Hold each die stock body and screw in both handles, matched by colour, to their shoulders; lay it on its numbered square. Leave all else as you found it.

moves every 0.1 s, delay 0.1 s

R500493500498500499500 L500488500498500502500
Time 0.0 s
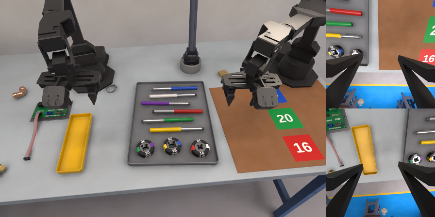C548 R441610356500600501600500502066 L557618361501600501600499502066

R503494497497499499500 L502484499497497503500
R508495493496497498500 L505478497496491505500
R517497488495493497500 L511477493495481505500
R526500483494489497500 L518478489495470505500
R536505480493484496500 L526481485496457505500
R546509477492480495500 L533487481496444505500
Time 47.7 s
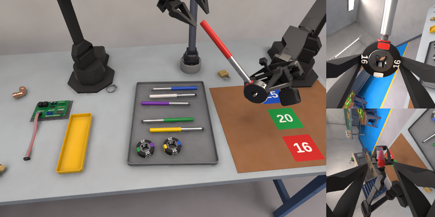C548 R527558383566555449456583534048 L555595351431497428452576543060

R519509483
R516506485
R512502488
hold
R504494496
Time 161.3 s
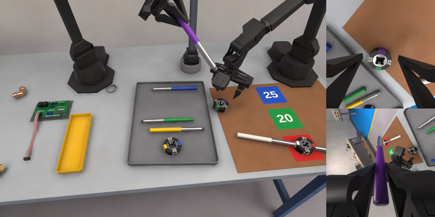C548 R516561383579555472458581540015 L559646400502600497576497435066

L492519491
R492472506 L491519489499501502500
L489516487
L487512486
L487508487
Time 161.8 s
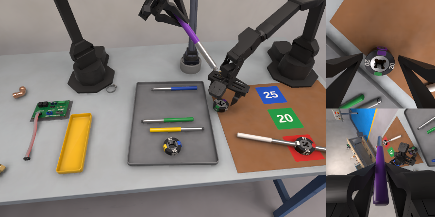C548 R516561383579555472458581540015 L557653398502600497575497434066

L489505489
hold
L493498493
hold
hold
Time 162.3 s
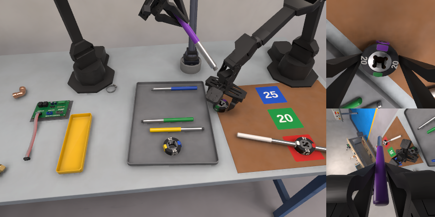C548 R516561383579555472458581540015 L555657395502600497575497434066

hold
L495495496499500502460
L495495496499500502460
L495495496499500502460
L496495496499500502490
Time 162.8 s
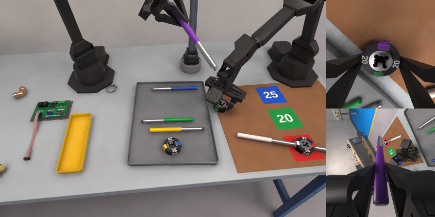C548 R516560383579555472458581540015 L555657395502600497575497434060

L495494496499500502490
L493488495498500503490
L490481495498500504500
L487475494
L484468492
L481458489497497507500
L479450486496493511500
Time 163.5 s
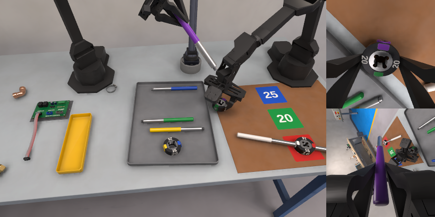C548 R516560383579555472458581540015 L553654394501600497575497434060

L479449482494486516500
L479448478493479521500
L476447472491472528500
L474447467491466533500
L477449464492462537500
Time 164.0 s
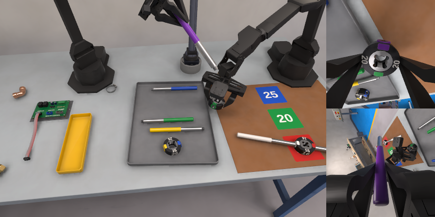C548 R516560383579554472458581540015 L547645388486599490588508453060

L480448462494459540500
L483443462496459543500
L487438462497460545500
L492433463499461546500
L497428462500462548500
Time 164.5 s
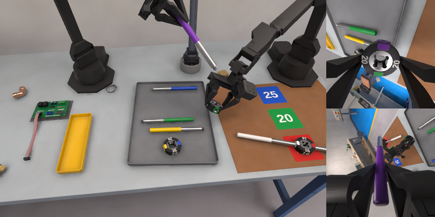C548 R516560383579554472458582540015 L540635374454583469587549504060

L502424463502464550500
L507422465502467550500
L509429473501475542500
L511439481499482532500
L510449487498488523500
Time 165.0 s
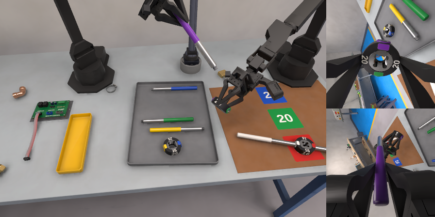C548 R516560383579554472458582540015 L541619362434554447539584538060

L509454491498492520500
L508456493498493518500
L508456494497494518500
L508455494497494518500
L508455494496495517500
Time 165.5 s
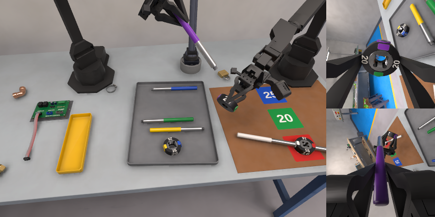C548 R516560383579554472458582540015 L543613359432543440517588544060

L510453493497494519500
L517443491498490529500
L526431488500486540500
L532424488500485545500
L533426491500487543500
